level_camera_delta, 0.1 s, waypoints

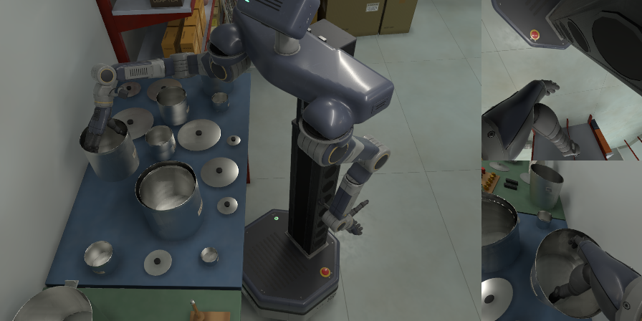R -505 1011 940, 21 98 -5, -54 8 -84, 96, tips 11 -3 123, 21 130 106, 4 129 109, -11 133 103, -30 123 86. L 385 1406 868, 80 19 57, 15 -98 11, 96, tips 15 21 118, 21 -115 119, 4 -115 120, -13 -116 117, -28 -113 96. Base. Camera 2051, -5 77 64, 100 7 0

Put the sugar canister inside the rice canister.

R544417468500483499500t513447457i505510491m501523480r494504497l494511480 L501500499500500501500t500500500m500499501r500500500l500499499 B500500500
